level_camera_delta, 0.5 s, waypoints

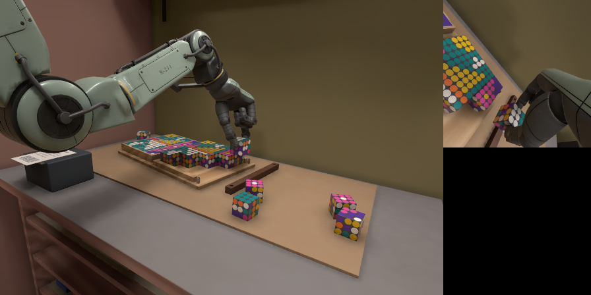R 59 182 701, 28 94 -20, 60 -1 80, 20, tips 19 29 148, 20 83 150, 8 54 77, -13 51 68. Base. Camera 296, 1 28 96, 100 -4 0

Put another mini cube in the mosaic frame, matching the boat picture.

R370507492499509501485t501511497i502488498m500500500r500500500 B500500500
